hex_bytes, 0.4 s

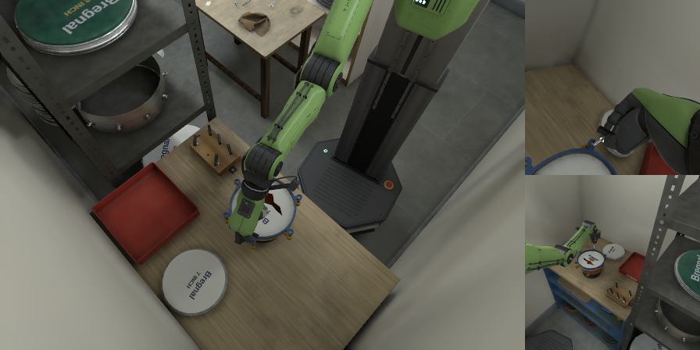R -31 903 295, 0 100 -1, -46 -1 -89, 6, tips 15 36 124, 24 56 126, 6 57 125, -10 41 58. Base. Camera 1116, 0 89 46, 100 0 0

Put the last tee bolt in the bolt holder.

4876007AD837833A83FFF80080080080080080080080080080080C7EF800800800
